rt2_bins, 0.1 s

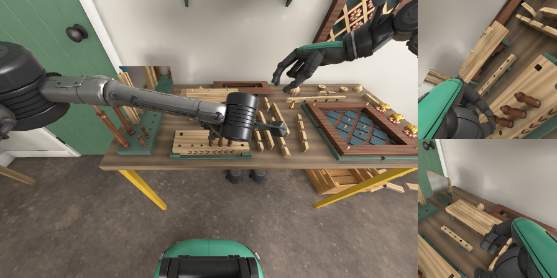R 554 -210 211, -19 54 -82, 94 34 0, 28, tips 15 25 124, 24 68 126, 6 68 125, -10 41 66, -22 39 60. L 464 -8 92, 9 27 -96, -100 0 -9, 0, tips 13 -40 124, 16 -57 125, 6 -44 72, -10 -40 63, -21 -39 58. Base. Head 0 38. Camera 180 0 423, 63 0 -78, 0 -100 0

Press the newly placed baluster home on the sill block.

0 128 128 128 128 128 128 181 128 128 128 128 128 128 128 128 128 128 128 128 128 128 128 128 128 126 128 128 128 255 128 128 128 128 128 128 128 128 127 128 128 127 128 128 127 128 128 128 128 128
